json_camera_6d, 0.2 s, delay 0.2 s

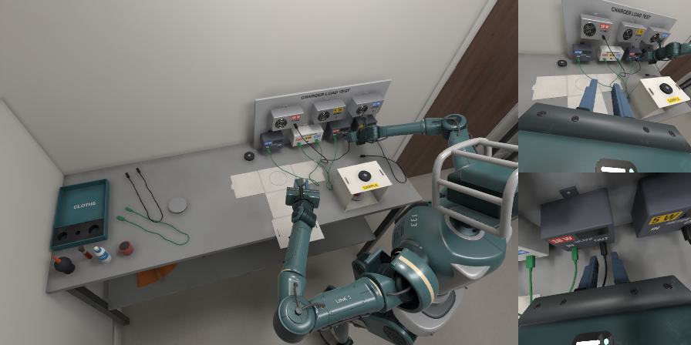R 466 -181 1509, -21 -2 98, 95 -22 20, 24. L 156 39 1076, 9 -49 87, 99 10 -5, 27. Base. Camera 1139, 3 -61 -79
{"right": {"position": [0.466, -0.181, 1.509], "rotation": [-0.210, -0.976, -0.064, 0.955, -0.219, 0.202], "gripper": 0.024}, "left": {"position": [0.156, 0.039, 1.076], "rotation": [0.065, -0.865, -0.497, 0.994, 0.101, -0.045], "gripper": 0.027}, "base": [0.000, 0.000, 0.000]}

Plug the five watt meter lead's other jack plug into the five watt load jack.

{"right": {"position": [0.492, -0.171, 1.500], "rotation": [-0.368, -0.923, -0.112, 0.864, -0.384, 0.326], "gripper": 0.028}, "left": {"position": [0.156, 0.039, 1.076], "rotation": [0.065, -0.865, -0.497, 0.994, 0.101, -0.045], "gripper": 0.027}, "base": [0.000, 0.000, 0.000]}
